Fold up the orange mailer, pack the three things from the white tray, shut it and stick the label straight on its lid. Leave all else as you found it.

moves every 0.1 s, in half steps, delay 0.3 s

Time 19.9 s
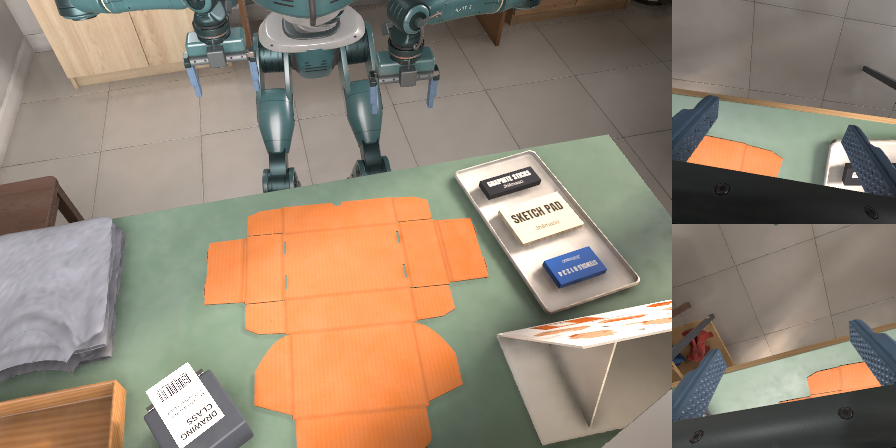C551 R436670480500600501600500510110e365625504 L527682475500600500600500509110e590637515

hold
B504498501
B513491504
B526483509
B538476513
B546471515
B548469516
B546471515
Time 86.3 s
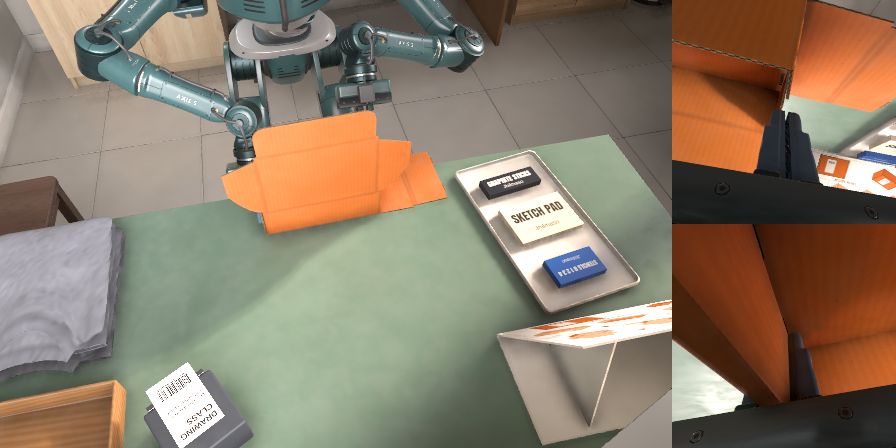C551 R452714427509589455598500519009e380639473 L511690460502577436598510515000e570679528

L596518523516514565500
L586544526514514564500
L582564528512512560500
L576574528512512557500
L566582528511510554500
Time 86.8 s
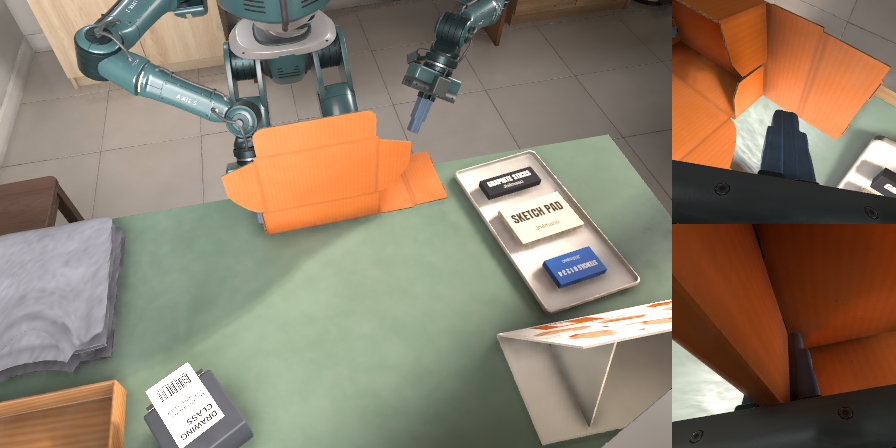C551 R452714427509589455598500519009e380639473 L536693466451572450580560508000e589667564

L552584525510510546500
L522586514505506526500
R500510500 L490582503
L464558495502502501500
L455530490
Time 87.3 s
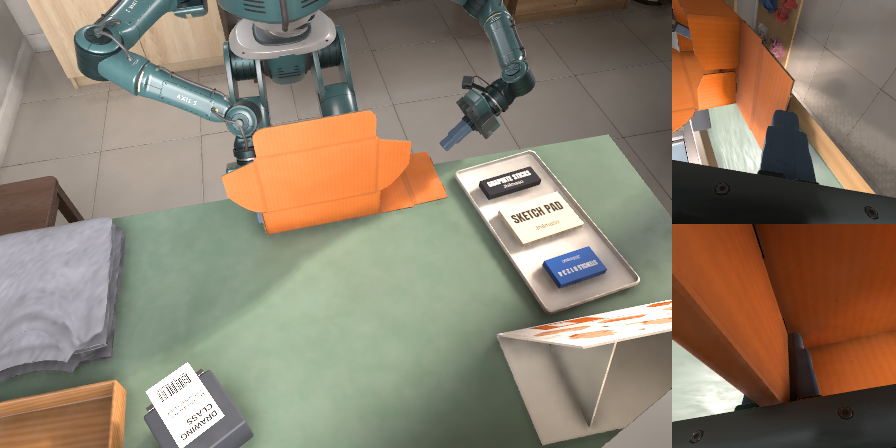C551 R452714427509589455598500519009e380639473 L552711472423550460550586509000e586674569

L466510492
hold
hold
hold
L500500500
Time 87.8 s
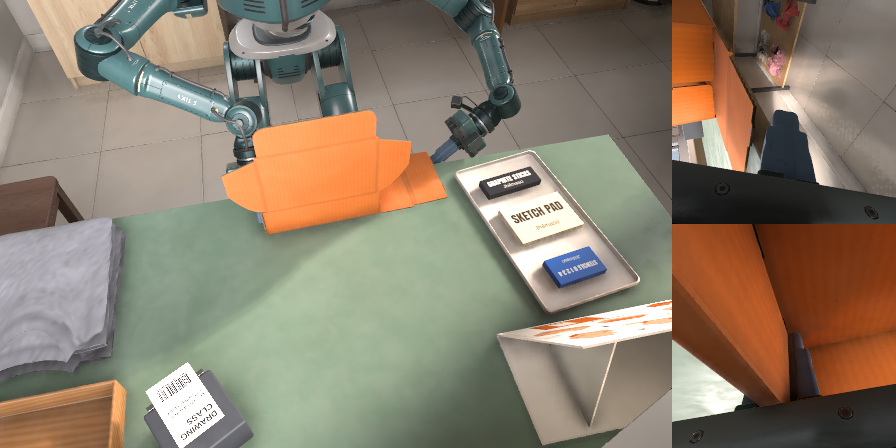C551 R452714427509589455598500519009e380639473 L545722471422548461549587509000e581683567

hold
L499500502
L500500503
hold
L500500500
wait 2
L491496495
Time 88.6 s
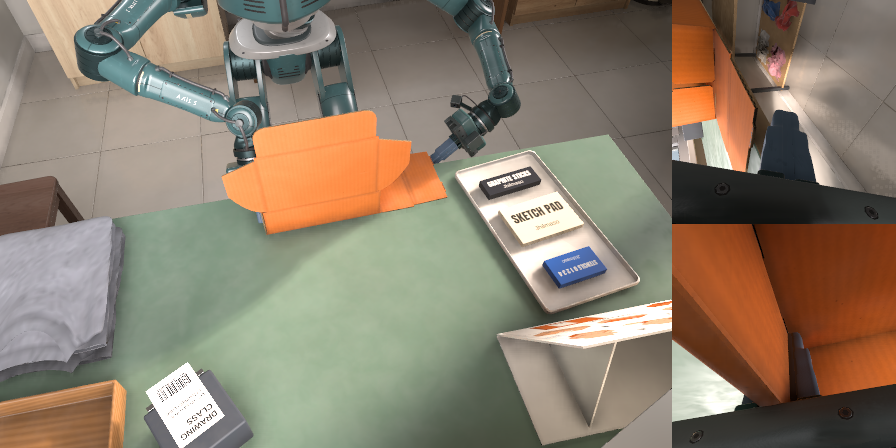C551 R452714427509589455598500519009e380639473 L545721472422548461549587509000e581682567

L476488492
L473466489501502498500
L483436489502504497500
L488416486505508496500
L482414481509512495500
L475420473510516493500
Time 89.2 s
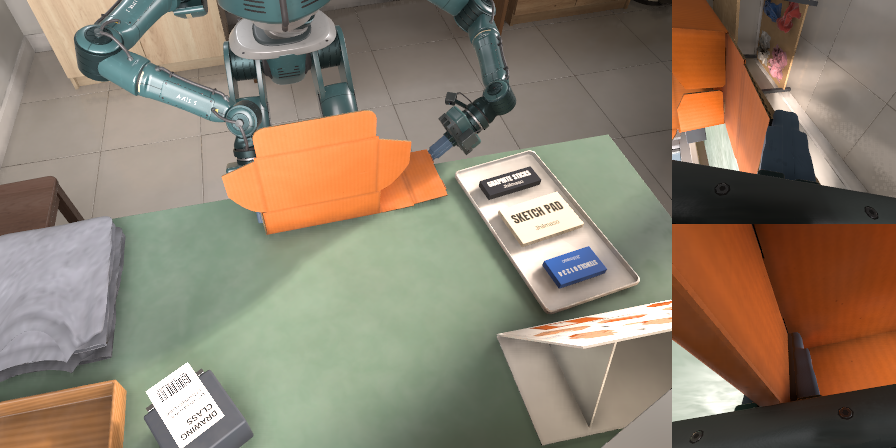C551 R452714427509589455598500519009e380639473 L541714470422550462550586509000e582680566

L469426468513518493500
L458434466515516491500
L448440465514514488500
L440448467511510486500
L432456468508506483500
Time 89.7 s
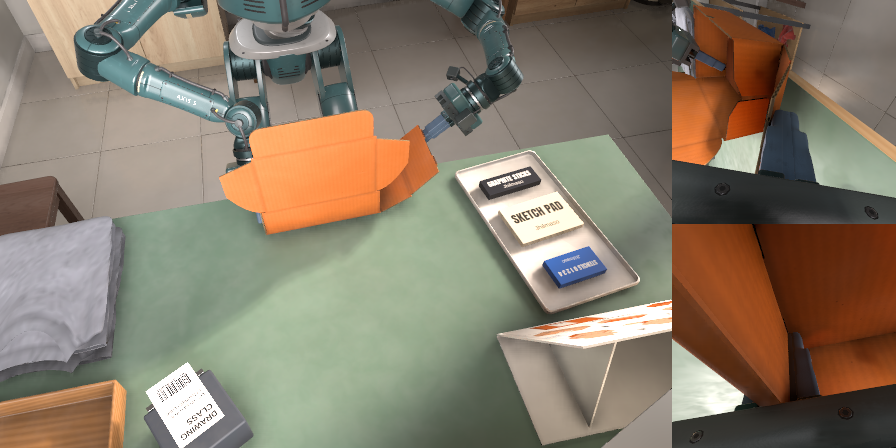C551 R452714427509589455598499518009e380639473 L535696464421557477556582510000e583676554

L425468470506502479500
L424478472505500474540e472476428
L439496474505498464540
L464520475505496448540
L477534477503494437540
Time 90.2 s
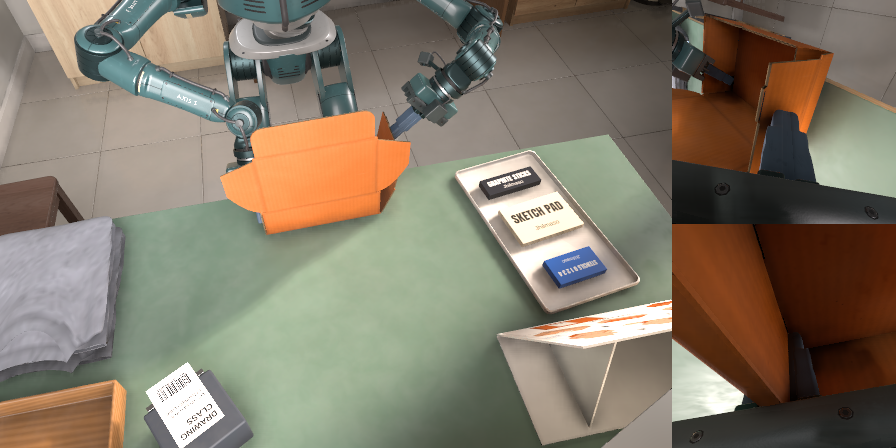C551 R452714427509589455598500518009e380639473 L517684457430571487569571513000e577673533

L477534477502496431540
L471532478497496435534
L470534477491496443500
L475540473481496455500
L488546470472498468505
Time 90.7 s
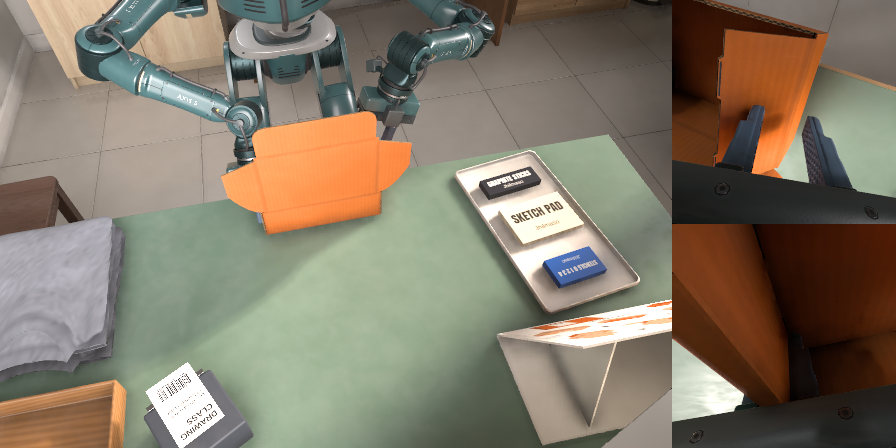C551 R452714427508589455598500518009e380639473 L508689451475596488595527517040e567664515

L502554468467498480500
L514556463467498487500
L519554462472500494500
L522552464478500496480
L521542473487500497500
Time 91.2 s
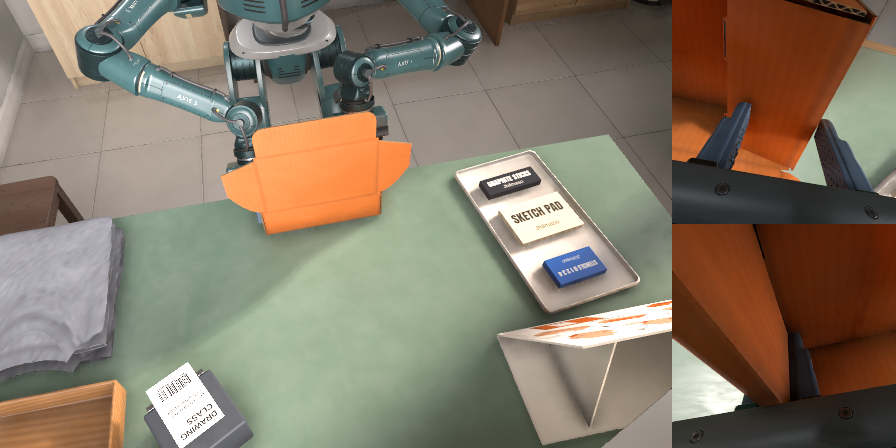C551 R452714427508589455598500518009e380639473 L504700444506594467598500518058e559664507

L518530486494500498470e508504509
L514516495
L511508499500498500468
L513506500
hold
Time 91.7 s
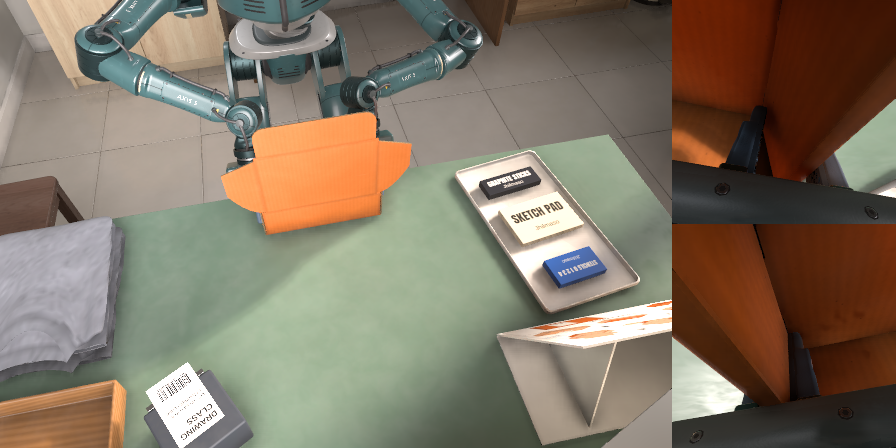C551 R452714427508589455598500518009e380639473 L509710437508588454598500518028e561669511

L510508500
hold
hold
hold
L500514497501500498497
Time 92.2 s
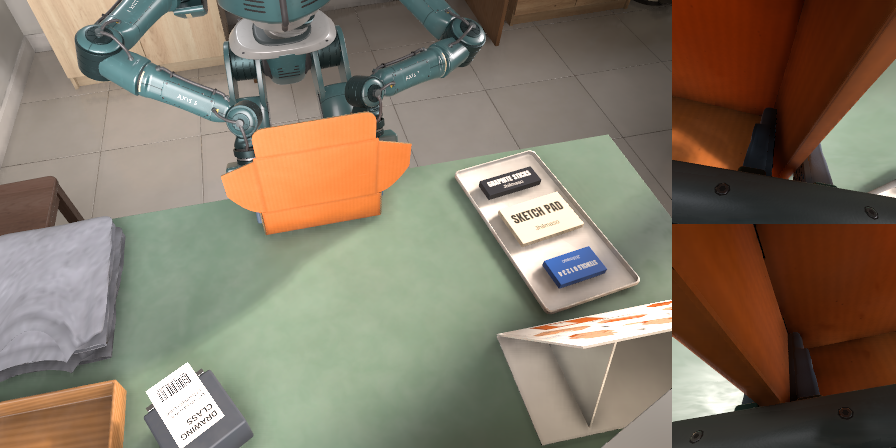C551 R452714427508589455598500518009e381639473 L510709438507588453598502518011e563668513

L500518497
L498528499
L500538500
L500548500503500500506
L500554500
L500542500
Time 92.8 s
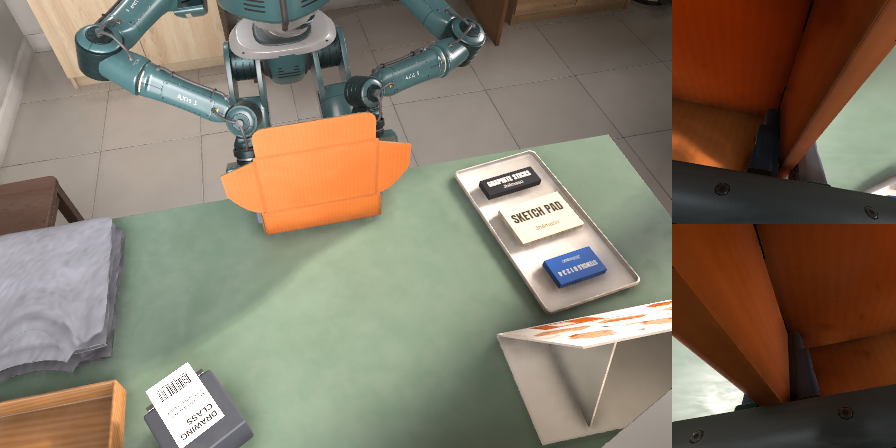C551 R452714427508589455598500518009e381639473 L510709438509588453598500518009e563668512

L500532500502498501506
L500520500
L500508500
L498504499
hold
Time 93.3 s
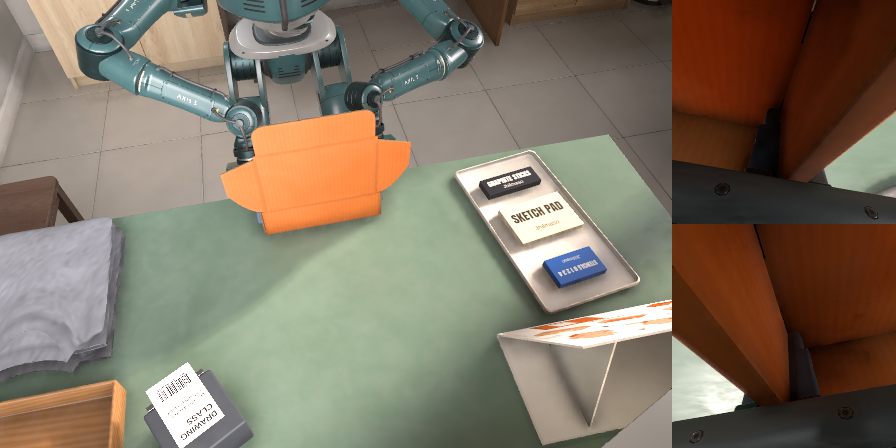C551 R452714427508589455598500518009e381639473 L510713437508588454598500518009e562670513

hold
R502504501 L498500499
R502492501e500486500 L498486499e498480499
R502472501e500468500 L498468499e498462499
R502456501e500454500 L500452500e498452499
R500458503e500458500 L500458500e498458499
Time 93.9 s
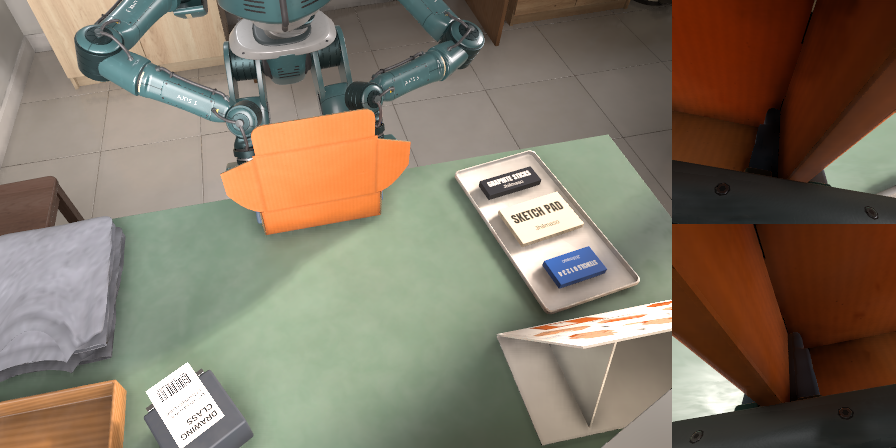C551 R452714427508589455598500518009e380639473 L510713438508588454598500518009e562670513

R502472501e500470500 L498470499e498470499
R502488501
hold
hold
hold
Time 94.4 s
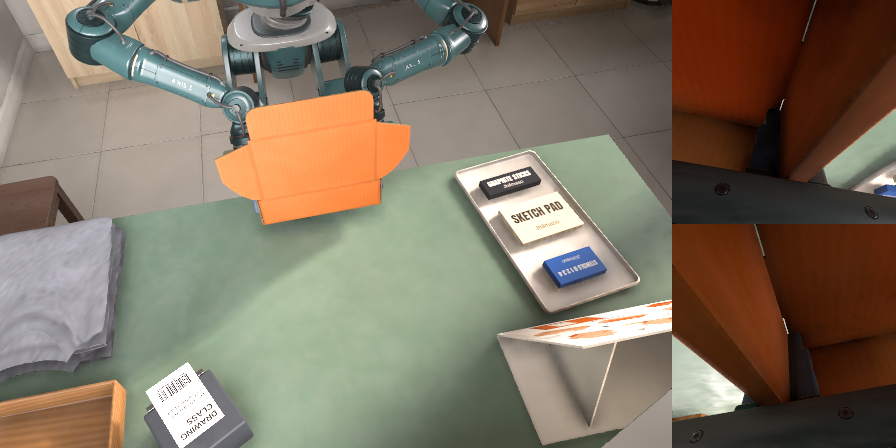C551 R452705427509588454598500518009e380630473 L510703437509588454598500518009e562660513

L500498500
B504502500
B514505500
B528510500
B541515500
B550520500
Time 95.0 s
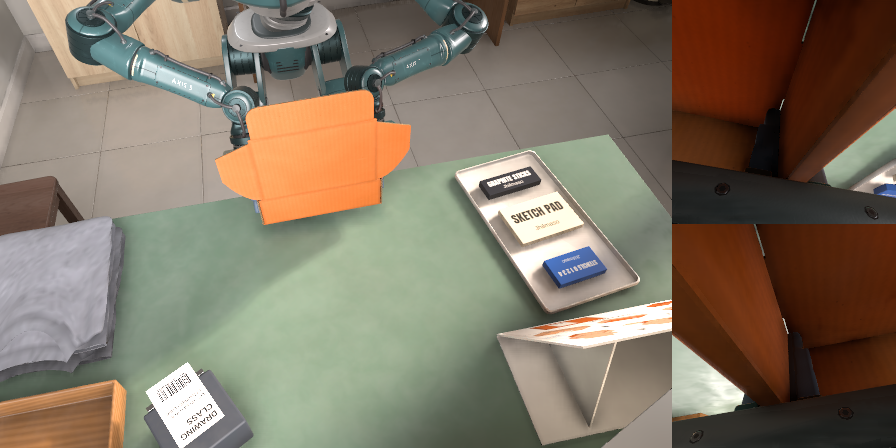C551 R452705426509588454598500518009e381630473 L511703437509588453598500518009e563660513

B557522500
B560523501
B560523501
B556522500
B549519500
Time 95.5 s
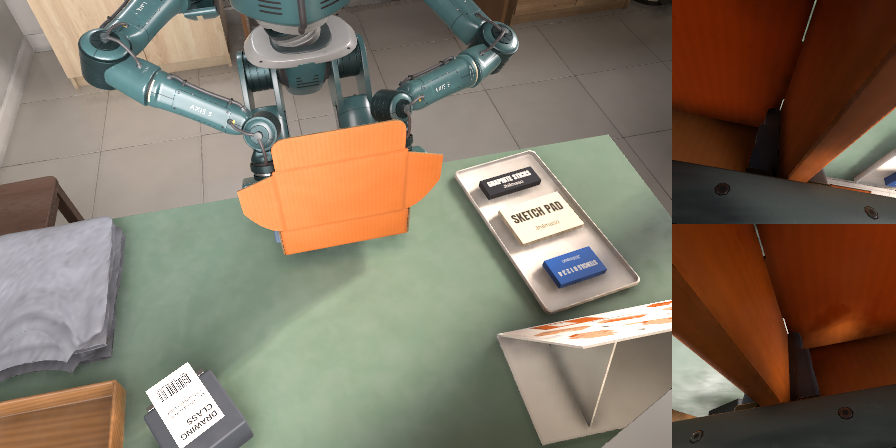C551 R466705404509588454598500518009e392630454 L524703415508588453598500518009e574660493

B539515500
B527510500
B514505500
hold
hold
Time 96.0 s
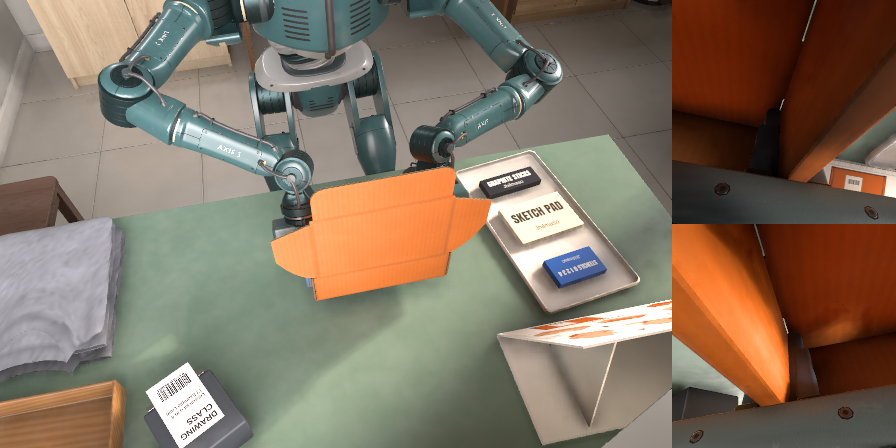C551 R480705380509588454598500518009e408630428 L539703391508588454598500518009e590660468

hold
hold
hold
hold
R491514525500500500500 L492514524500500500490
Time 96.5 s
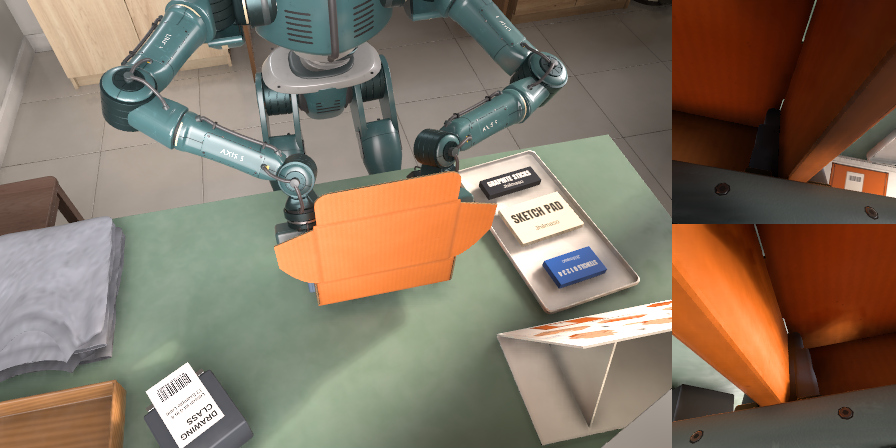C551 R481705379509588454598500518009e409630425 L540703389509588454598500518009e592660465

R482528547502500501500 L483530545
R480534545502500501500 L482536547
R487530530 L488532531500500500500
R493530515 L495530516
R496526505 L499526504
R498516499 L500516500
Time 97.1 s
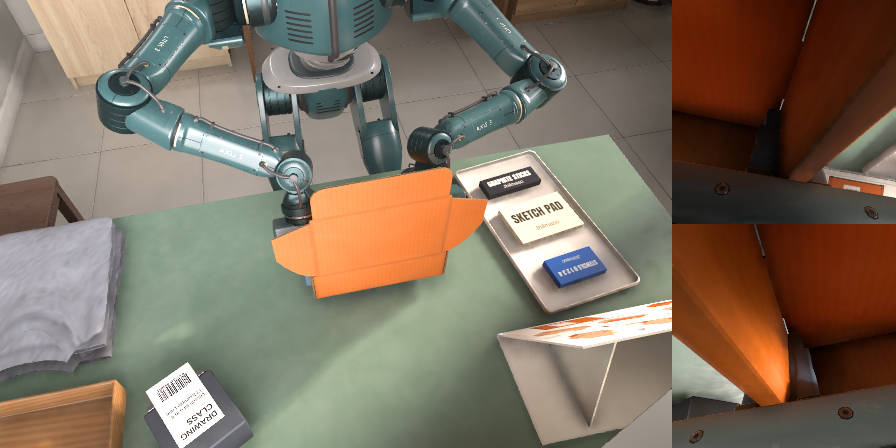C551 R478710386508588454598500518009e406633426 L537708397508588454598500518009e593664468

R500508500502500501500
hold
hold
R500500500
hold
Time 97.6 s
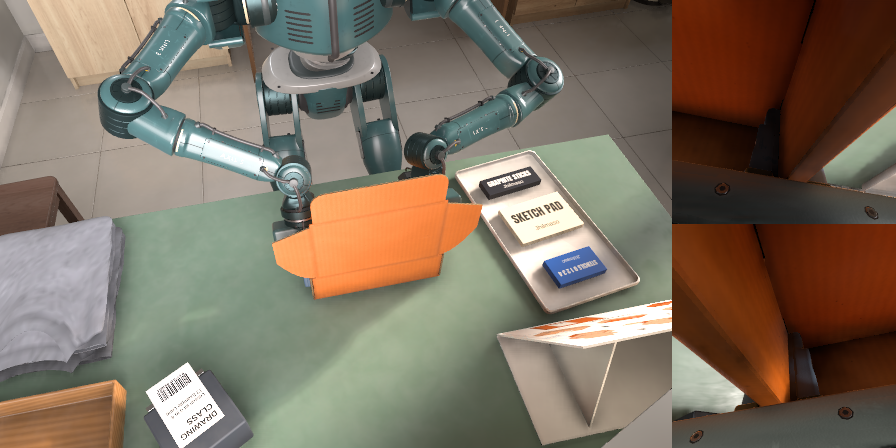C551 R478714387508589455598500518009e406635426 L536713398508589455598500518009e592665469

hold
hold
R500500500500500500515 L500504500498500499515
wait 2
L500504500
R498486509 L498486509
R494446531 L494444531
R488406549501502498520 L492404550498502499540
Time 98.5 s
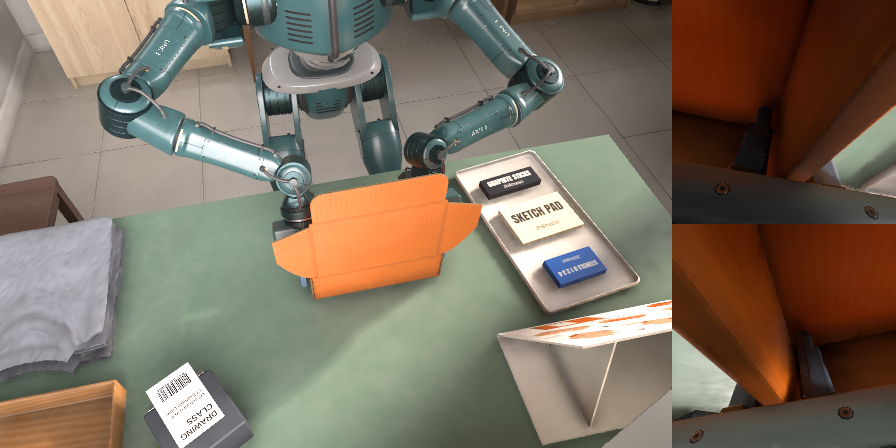C551 R478713387508589455598500518024e406635426 L536712398508589454598500518024e592665469

R484394553505504496500e455442519 L496394555500506500540
R480408543517510488500e451450525 L506414548504514498540
R472432524537520475500e439470534 L527450534509528495540
R464450510552526465500 L543478523515540491540
R463458502560530461500 L552492517517544491540
